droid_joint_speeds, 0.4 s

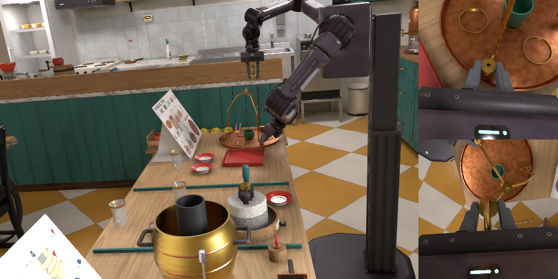R joints 128 48 -125 109 -76 21 -132, 463 -247 327, 1 0 -100, 99 15 1, 32. L joints 42 14 -105 90 13 -55 -110, 413 -125 36, 62 -34 -71, -48 -88 0, 23. Torso joints 819. Base. Camera 88 1716 651, 29 -91 -30, -96 -28 -10

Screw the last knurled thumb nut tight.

[0.00, 0.00, 0.00, 0.00, 0.00, 0.00, 0.00, 0.80, 0.10, 0.15, 0.03, 0.06, -0.28, 0.36, -0.07, 0.88, 0.000, 0.000, 0.000, 0.000]
